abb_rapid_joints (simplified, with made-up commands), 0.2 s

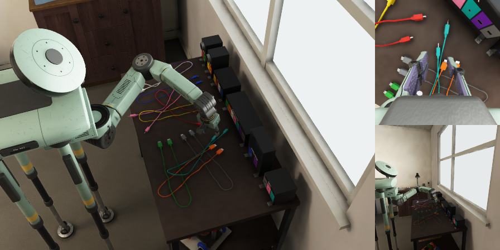R joints -45 104 81 112 88 98 75, 707 -65 85, 20 16 -97, 61 -79 0, 44. Torso joints 542. Base. Camera 276 -1103 1483, 19 61 -77, 95 -33 -3
MoveAbsJ [-44.6,103.7,80.5,112.2,87.9,97.5,74.6], v10, fine, tool0;
g_MoveTo 43.9;
Set_torso [542.0];
Set_base [0.0,0.0,0.0];

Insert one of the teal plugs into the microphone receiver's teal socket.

MoveAbsJ [-44.9,101.7,81.0,110.2,86.4,96.9,76.7], v60, fine, tool0;
g_MoveTo 20.0;
Set_base [-0.1,0.2,0.0];
